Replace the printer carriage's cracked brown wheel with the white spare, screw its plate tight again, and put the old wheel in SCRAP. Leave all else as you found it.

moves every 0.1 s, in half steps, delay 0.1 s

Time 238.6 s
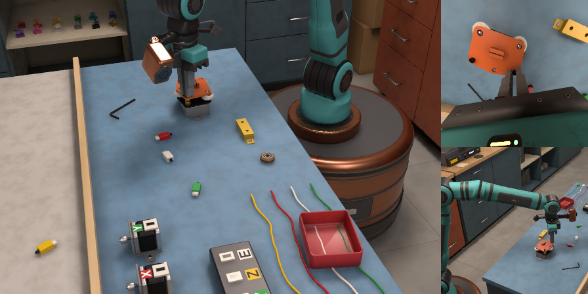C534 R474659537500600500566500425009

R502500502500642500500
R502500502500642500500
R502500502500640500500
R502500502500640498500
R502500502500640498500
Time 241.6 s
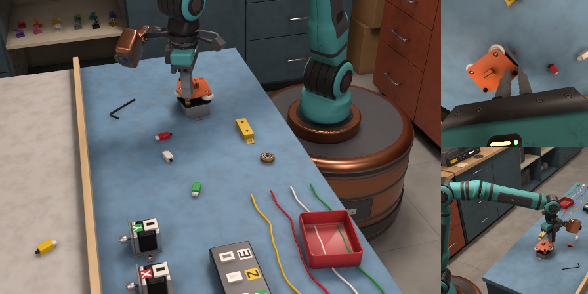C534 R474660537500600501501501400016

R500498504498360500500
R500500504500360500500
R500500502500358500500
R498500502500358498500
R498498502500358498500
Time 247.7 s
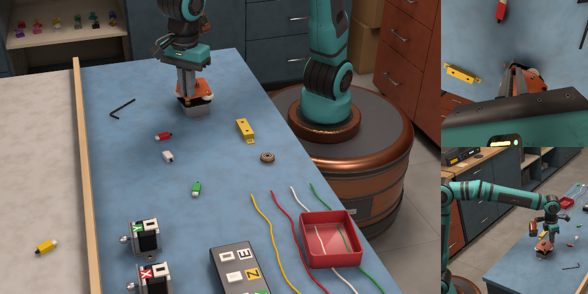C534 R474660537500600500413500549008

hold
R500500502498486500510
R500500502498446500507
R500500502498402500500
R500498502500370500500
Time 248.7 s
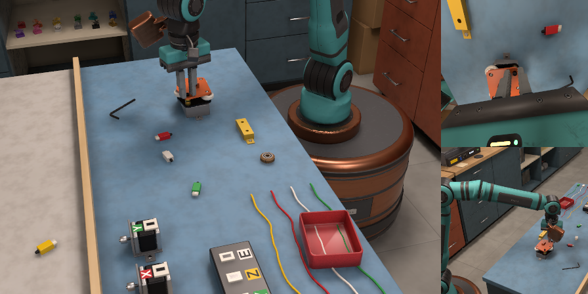C534 R474660537500600500420500440015

R500498502500354500500
R500498502500354500500
R500500502500354500500
R500500502498354500500
R499500504498354500500
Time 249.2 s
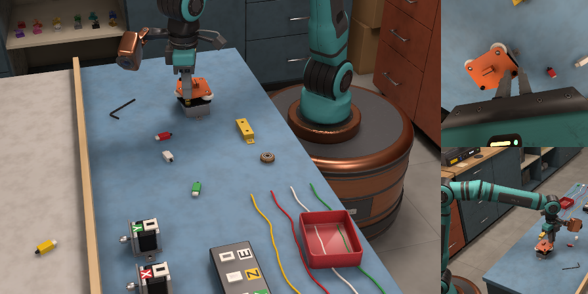C534 R474660537500600501511501401015

R499498504498354500500
R499498504498354500500
R500498502500354500500
R500500502500354500500
R500500502500366500500
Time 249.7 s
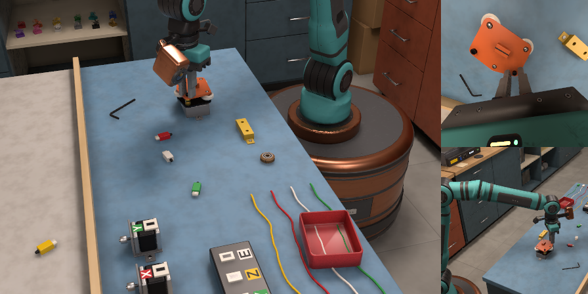C534 R474660537499600500591501459015

R500500502500408498500
hold
hold
hold
R499498504
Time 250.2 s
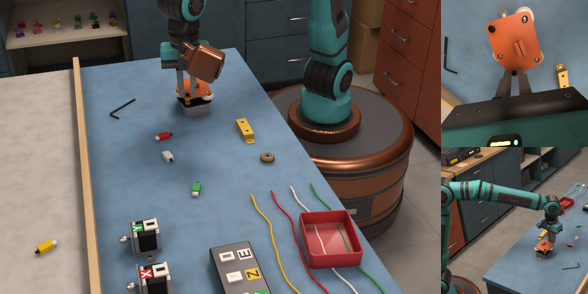C534 R474660537500600500600500509015

R499498504500500500485
hold
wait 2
R500498502500502500500
R500498502500534500500
R500498502500578500500
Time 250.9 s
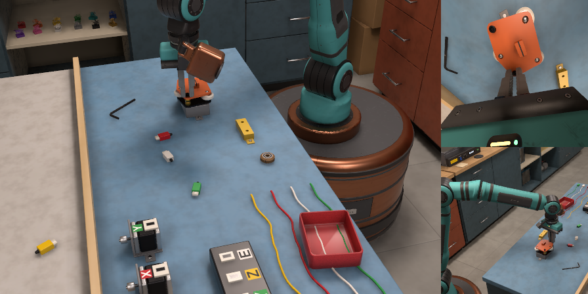C534 R474660537500600500600500509009

R500498502500616500500
R500498502500636500500
R500498502498642500500
R500498502498646500500
R500498502500646502500
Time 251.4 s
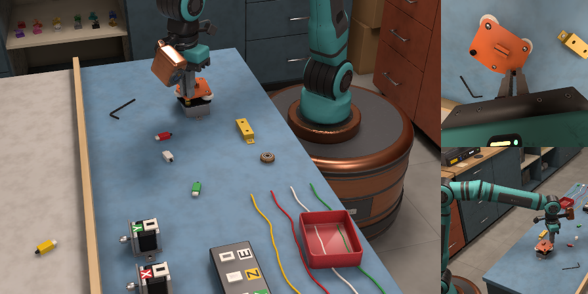C534 R474660537500600500580500439009

R500498502500646500500
R500498502500646500500
R500498504500646500500
R499498504500646500500
R499498504502646500500
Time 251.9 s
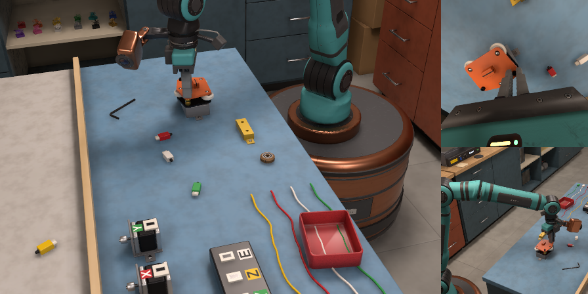C534 R474660537500600499488499401009

R499498504502646500500
R500498504502646500500
R500498504500646498500
R500500502500646498510
R500500502500614498508
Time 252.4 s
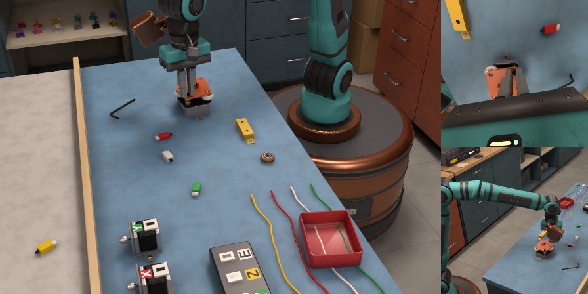C534 R474660537499600499409499459009

R500500502502568498500
hold
hold
R500498502500502500500
hold
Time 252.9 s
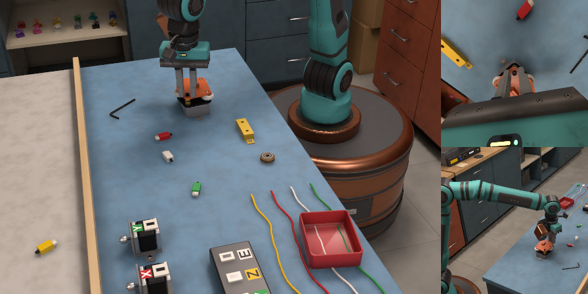C534 R474660537500600500400500509017

hold
hold
R499486504
R500472504500498500500
R500464502498486500500
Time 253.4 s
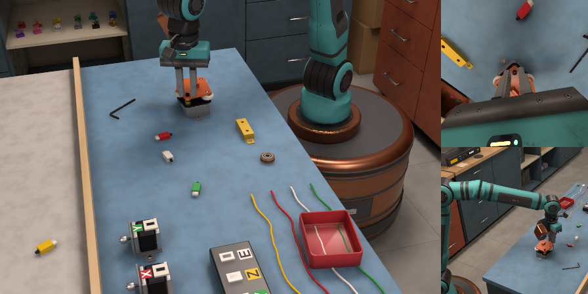C534 R474659537500600500400500509017

R507464495494470503500
R525470475491440505500
R548476450487410510500
R571486425486386514500
R585494409484372518531
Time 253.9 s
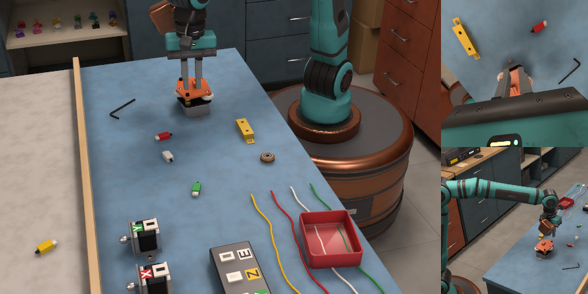C534 R479653532498600494404496473017

R594498401485364524500
R598498399483362528500
R600498397486362532500
R600498397486364536500
R598498397489366542500
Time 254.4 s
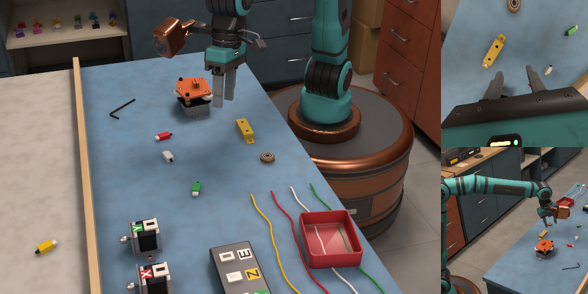C534 R498652512492598480468478408048

R596502399490366546500
R589514408492368549500
R577532422492370551500
R556558445495378553500
R534576465497388553500
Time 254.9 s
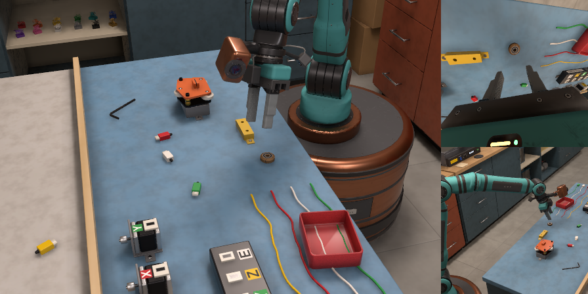C534 R517655493487593465562480424048

R516574484497412543500
R507558495498438532500
R502534500498466518500
R500516502499484508500
hold
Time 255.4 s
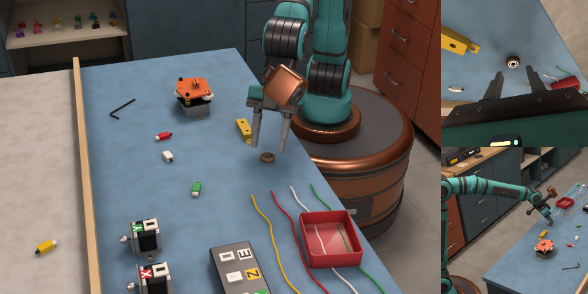C534 R520667490484588455594500466048

hold
hold
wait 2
R500510502
R500520502
R500528502
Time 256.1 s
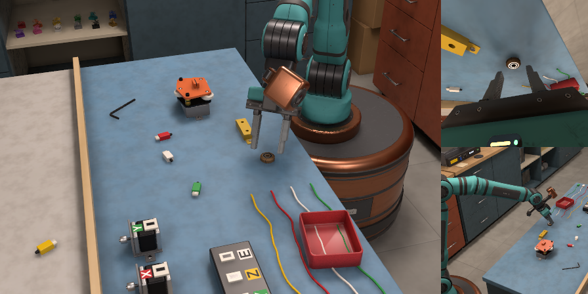C534 R520669490484588455594500467048

R500528502
R500520502
hold
R500504502
hold
